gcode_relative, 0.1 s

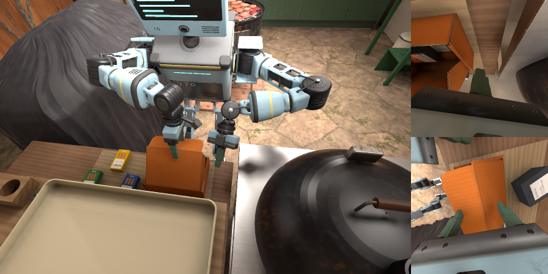R 528 14 1041, 13 1 -99, 99 0 13, 78. L 539 162 966, 70 -14 -70, 30 95 12, 0. Base. Camera 942 213 1642, -61 -14 -78, -16 99 -5

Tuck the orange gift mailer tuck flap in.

T2 G91 G1 X17.9 Y-5.6 Z0.8 A0.6 B4.4 C-4.3 S0.0
